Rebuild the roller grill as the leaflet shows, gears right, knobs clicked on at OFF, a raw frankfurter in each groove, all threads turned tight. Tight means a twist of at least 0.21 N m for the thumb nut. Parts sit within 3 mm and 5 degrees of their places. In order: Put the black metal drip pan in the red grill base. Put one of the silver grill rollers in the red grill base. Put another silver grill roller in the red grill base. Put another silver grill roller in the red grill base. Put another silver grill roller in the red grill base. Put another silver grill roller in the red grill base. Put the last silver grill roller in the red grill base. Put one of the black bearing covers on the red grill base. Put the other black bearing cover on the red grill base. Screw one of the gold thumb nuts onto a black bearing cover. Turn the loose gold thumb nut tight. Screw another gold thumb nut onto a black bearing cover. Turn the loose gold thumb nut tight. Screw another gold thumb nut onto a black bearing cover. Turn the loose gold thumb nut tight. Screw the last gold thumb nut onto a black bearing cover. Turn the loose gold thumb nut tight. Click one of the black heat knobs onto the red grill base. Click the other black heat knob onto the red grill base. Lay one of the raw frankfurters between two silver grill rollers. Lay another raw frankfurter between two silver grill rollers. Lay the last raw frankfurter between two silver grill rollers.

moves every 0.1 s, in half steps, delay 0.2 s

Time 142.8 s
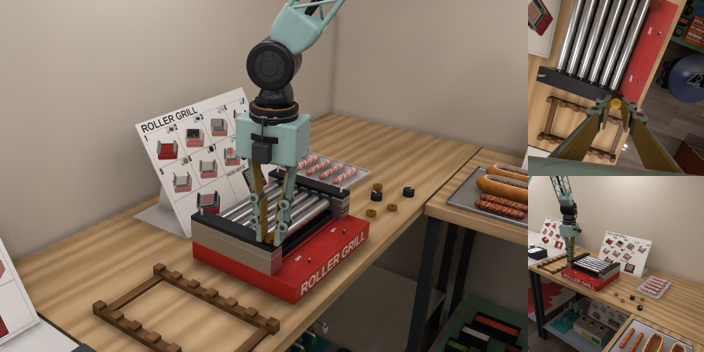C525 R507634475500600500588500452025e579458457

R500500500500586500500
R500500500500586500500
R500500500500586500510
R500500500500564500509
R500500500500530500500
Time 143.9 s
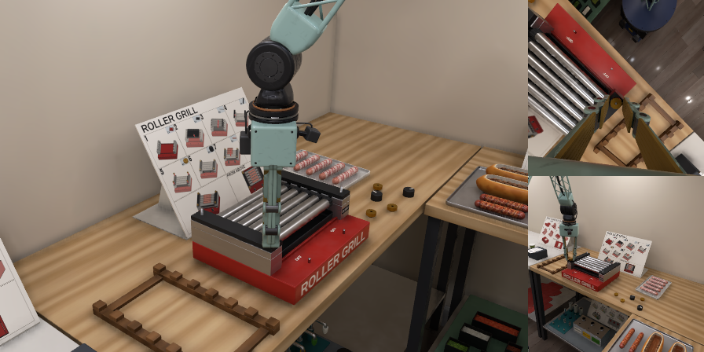C525 R507634475500600500500500400034e579458457

R500500500500414500500
R500500500500414500500
R500500500500414500500
R500500500500414500500
R500500500500414500500
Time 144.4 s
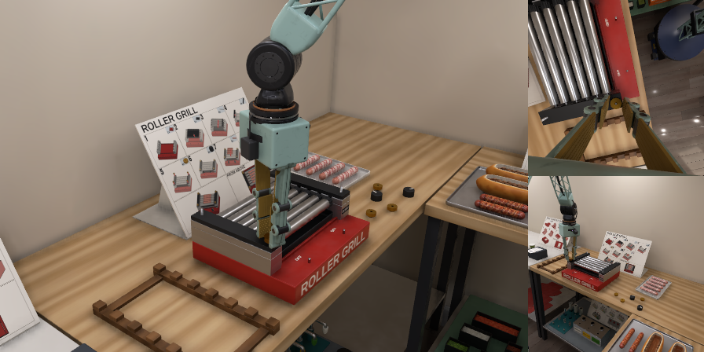C525 R507634475500600500559500419034e579458457

R500500500500416500500
R500500500500416500500
R500500500500414500500
R500500500500414500500
R500500500500416500500
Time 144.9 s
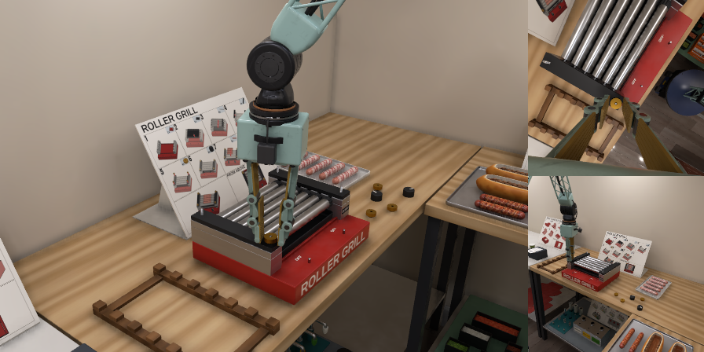C525 R507634475500600500599500484034e579457457

R500500500500416500500
R500500500500414500500
R500500500500414500500
R500500500500414500500
R500500500500416500500
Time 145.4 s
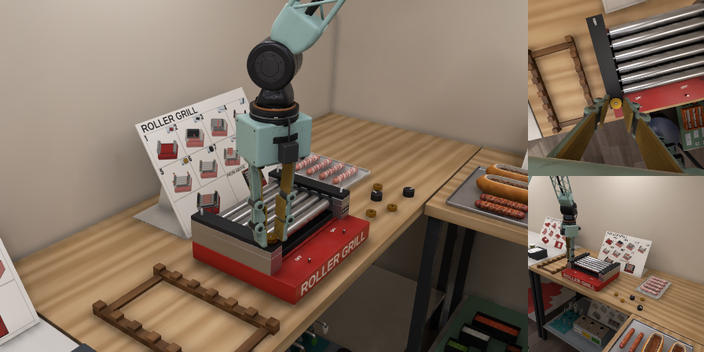C525 R507634475500600500581500558034e579457457

R500500500500416500500
R500500500500414500500
R500500500500414500500
R500500500502416499500
R500500500500416500500
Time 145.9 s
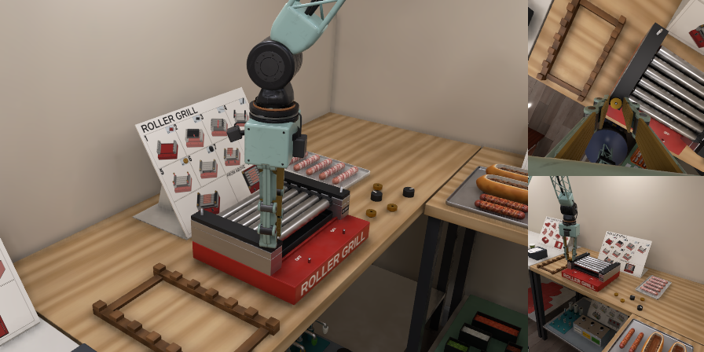C525 R507634475500600500517500599034e579457457

R500500500500414500500
R500500500500414500500
R499500498500418500466
R500500500500444500500
R501500502500476500500
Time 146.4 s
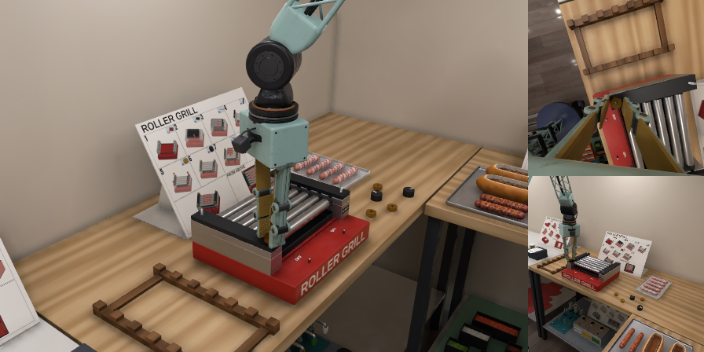C525 R507634475500600500443500582034e579458457

R500500500
hold
hold
R500500500500502500500
R500500500500528500500
R500500500500560500500
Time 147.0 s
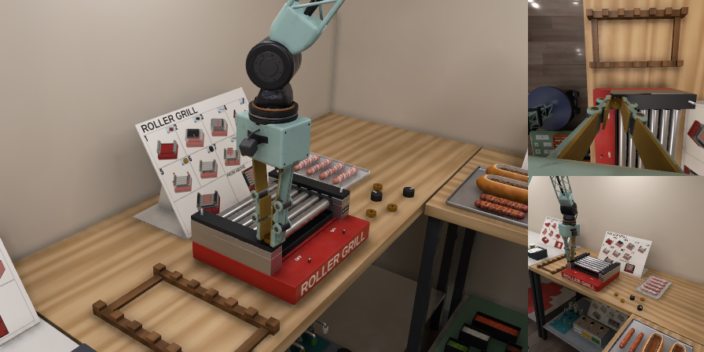C525 R507634475500600500429500570025e579458457

R500500500500578500500
R500500500500582500500
R500500500500582500500
R500500500500582500500
R500500500500582500500
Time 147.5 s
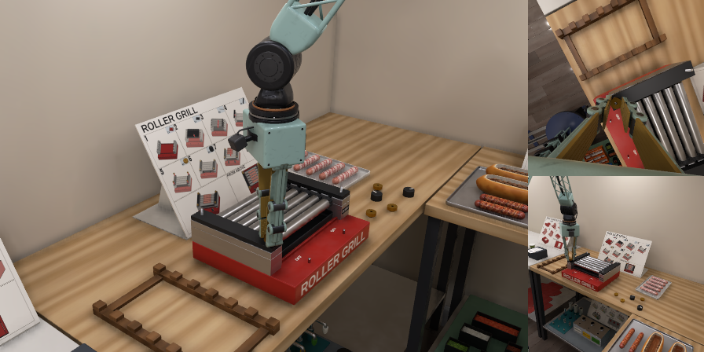C525 R507634475500600500472500596025e579458457

R500500500500582500500
R500500500500582500500
R500500500500582500500
R500500500500582500500
R500500500500582500500
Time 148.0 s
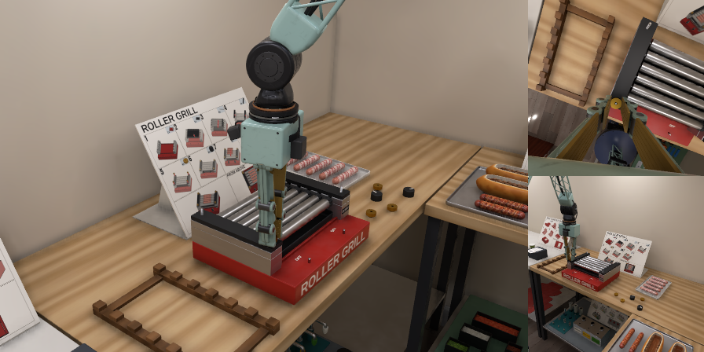C525 R507634475500600500545500589025e579458457

R500500500500582500500
R500500500500582500500
R500500500500582500500
R500500500500584500500
R500500500500584500500
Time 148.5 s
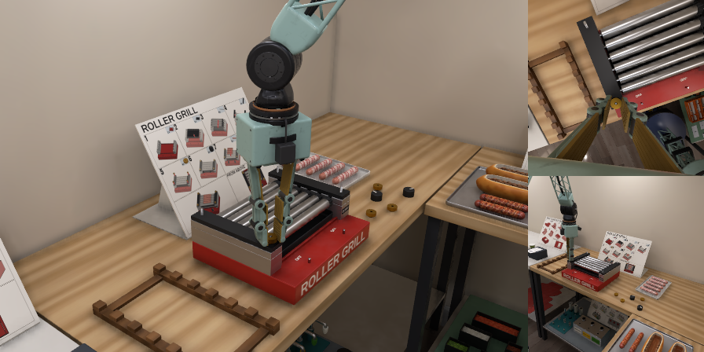C525 R507634475500600500591500542025e579458457

R500500500500582500500
R500500500500578500500
R500500500500552500500
hold
R500500500500504500500
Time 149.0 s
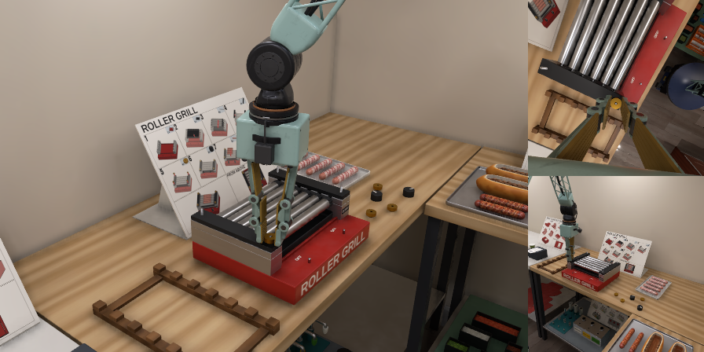C525 R507634475500600500592500462025e579458457

hold
hold
R500500500500520500500
R500500500500538500500
R500500500500548500500
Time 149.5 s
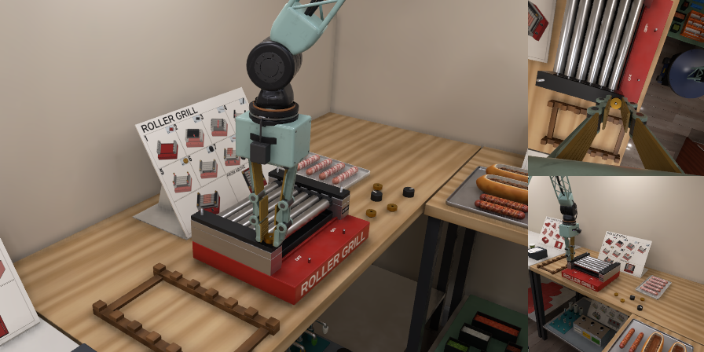C525 R507634475500600500589500453025e579458457

R500500500500548500500
R500500500500548500500
R500500500500550500500
R500500500500550500500
R500500500500546500500
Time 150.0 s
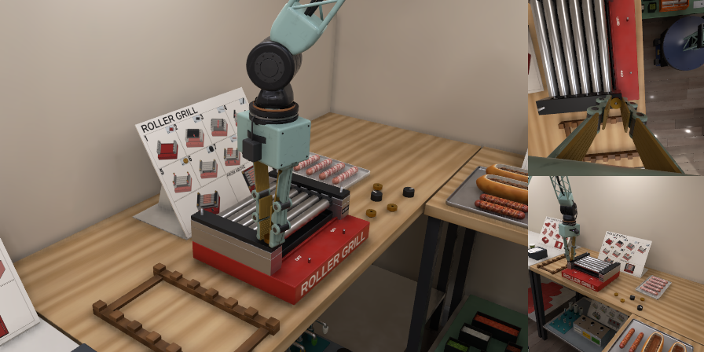C525 R507634475500600500561500421025e579458457

R500500500500532500500
hold
hold
hold
R500500500500524500500
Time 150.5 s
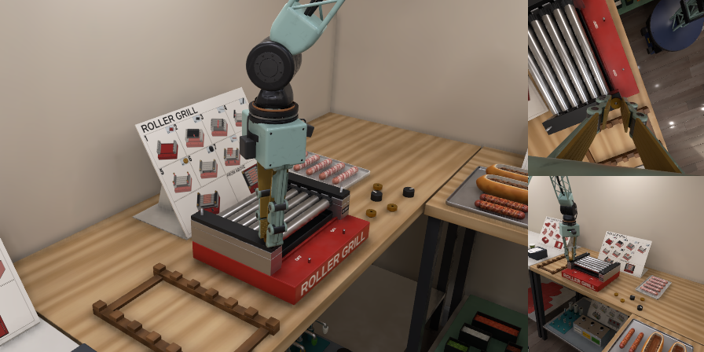C525 R507634475500600500540500408025e579458457

R500500500500540500500
R500500500500532500500
hold
hold
R500500500500502500510
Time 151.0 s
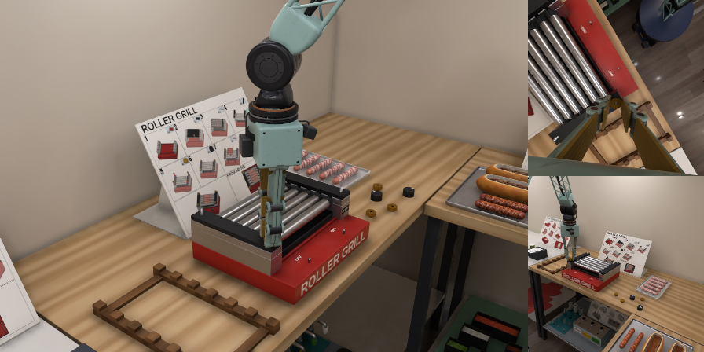C525 R507634475500600500523500403026e579458457

hold
hold
hold
hold
hold
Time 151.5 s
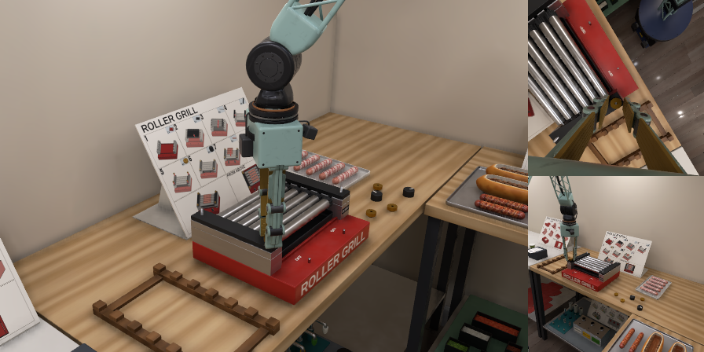C525 R507634475500600500522500402036e579458457

R500490500
R500476500
R504456505500498500500
R510446512500492500500
R525446529500480500500
R539456546499468498500
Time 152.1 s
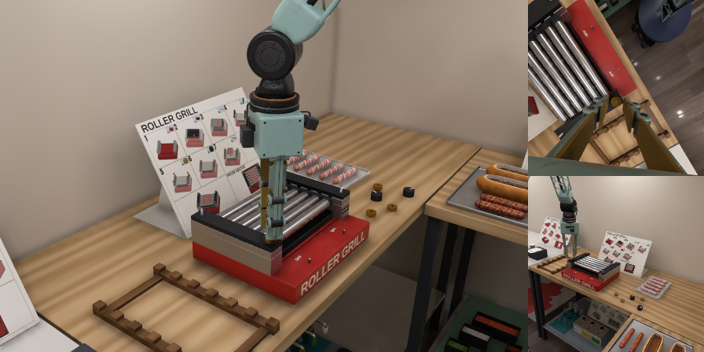C525 R507630475500600500522500402036e582455457

R558478569499452498500
R571496584499440498500
R578506591500436500500
R578508591502434499500
R578510591503434497500
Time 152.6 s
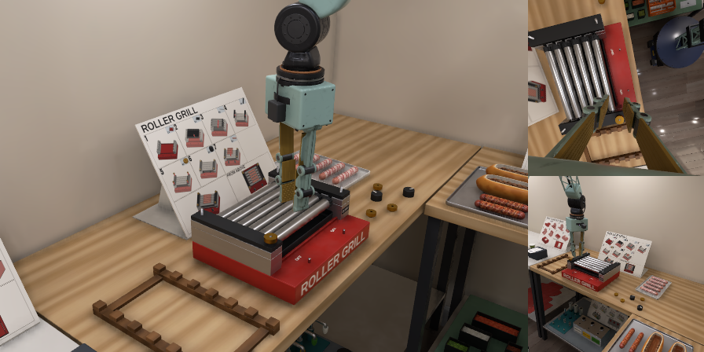C525 R519621488499600499554500416036e593447464

R576512593503434497503
R579510593503434497500
R578510591503434497500
R578510591503434497500
R579510593503434497500
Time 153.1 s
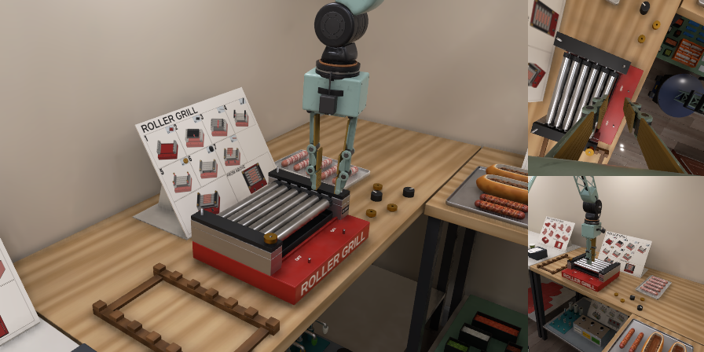C525 R541623515499600499594501466039e603445478

R578510591503436497500
R575510588503438497500
R575512588503438497500
R575516588503438497500
R567524579506444498500
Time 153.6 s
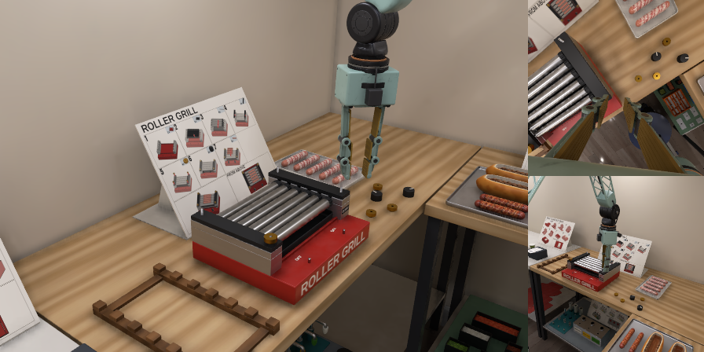C525 R559626536499600498598502519039e613445494

R552540564506456498500
R536556543505470496503
R518574524503484497500
R506578510503494497500
R500574503
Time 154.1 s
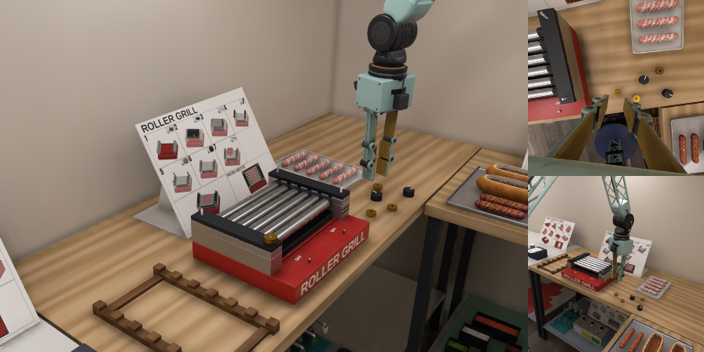C525 R576636554499600499579501561039e619450508

R499560498
R499540498503500500500
R499522498
hold
hold
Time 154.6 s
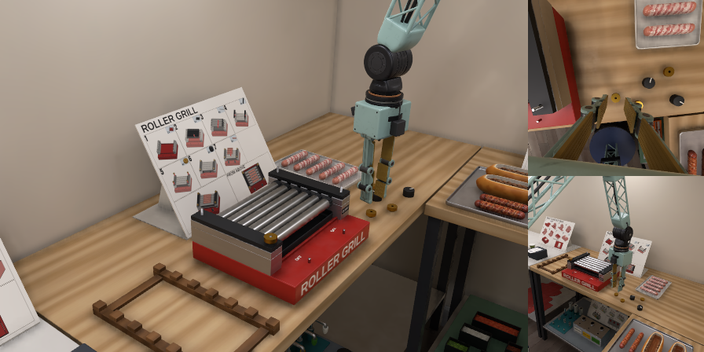C525 R576651555500600499579500562042e611460516

hold
hold
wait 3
R500512500
R500526500
R498542501
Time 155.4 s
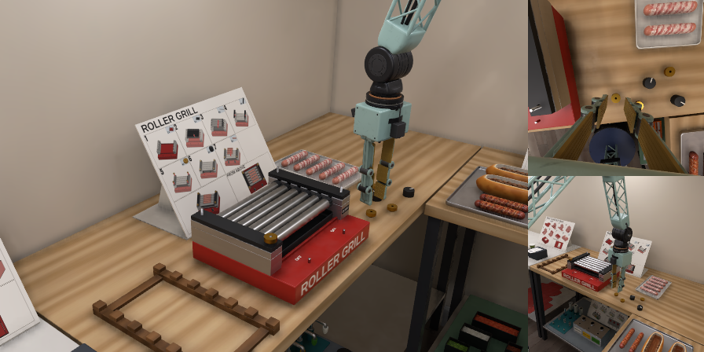C525 R576652555500600500579500562042e611461517

R500546500
R500542500
R500528500
R500512500
hold
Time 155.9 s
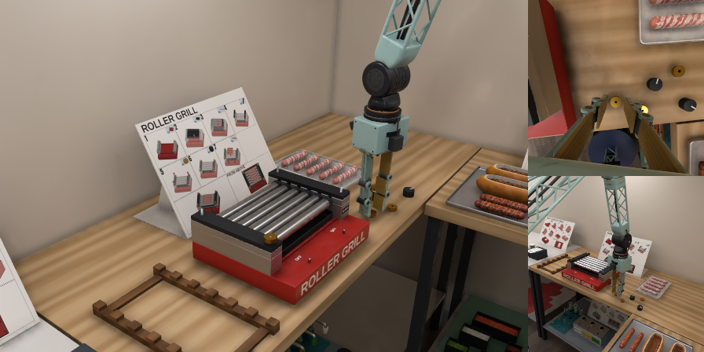C525 R576661555500600500579500562042e607468521

hold
R500500500500500500460
R500500500500500500460
R500500500500500500460
hold
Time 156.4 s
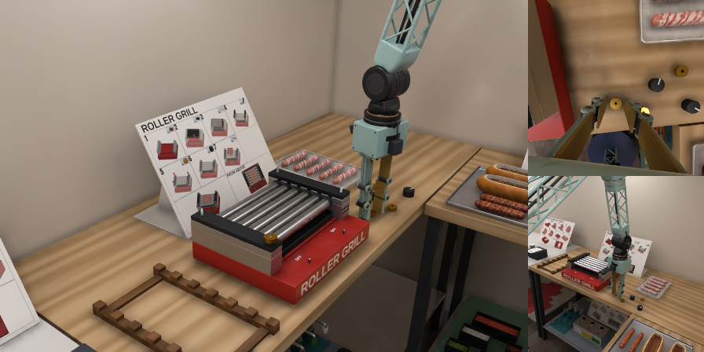C525 R576663555500600500579500562040e606469522

hold
hold
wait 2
R500488500
R500474500
R500450500
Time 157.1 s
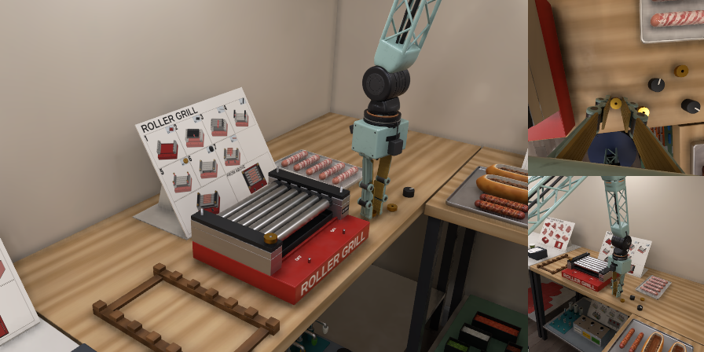C525 R576663555500600500579500562026e606469522

R500430500
R499408498499498498500
R499400498499494498500
R496410495499482498500
R491428492499466498500
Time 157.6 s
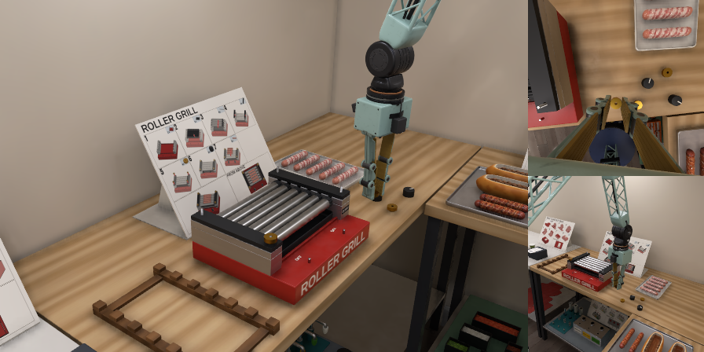C525 R575646555499600501578500563026e612459515

R484454487499446498500
R479472484499428498500
R476484481499418498500
R475488480500414500500
R476490478500412500500
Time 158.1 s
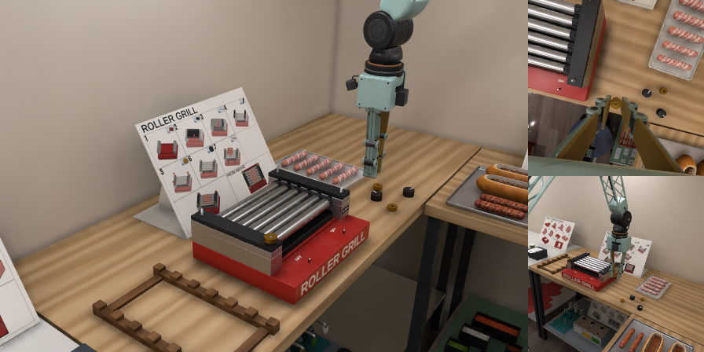C525 R572632552500600500543500590026e618449505

R476492478498412501500
R475490477498412501500
R476490478498414501500
R476490478498414501500
R475490480498412501500
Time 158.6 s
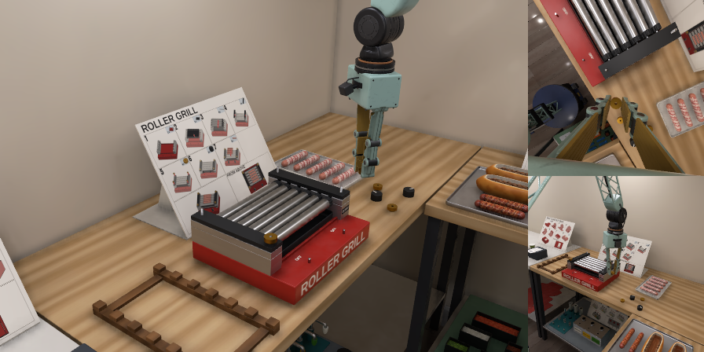C525 R566629546500600500465500594026e615447500

R475490480500412500500
R476490478500412500500
R476490478500412500500
R476490478498412501500
R475490480498414501500
